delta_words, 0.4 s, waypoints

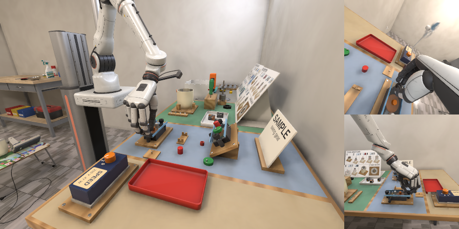R -106 269 573, 1 100 -1, -44 0 -90, 18, tips 22 43 177, 34 82 178, 9 83 179, -14 57 93, -31 55 85. Base. Camera 340, -1 34 94, 100 3 0

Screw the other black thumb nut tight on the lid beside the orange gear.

R right 1 down 2 away 1 cw 49 close 18t501517495i499492497m500493496r500500496l501501495 B500500500
